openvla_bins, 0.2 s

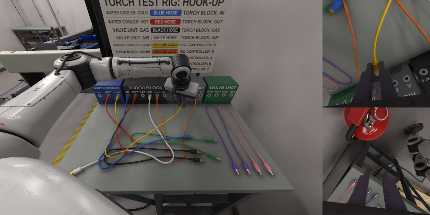R 427 232 194, -10 63 77, -86 33 -38, 27. L 107 -17 602, 18 43 88, -91 -27 32, 14. Base. Head 28 41. Camera 484, 0 -76 -65

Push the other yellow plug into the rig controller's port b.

128 128 128 128 128 128 54 133 114 152 129 87 93 0 128 128 128 128 128
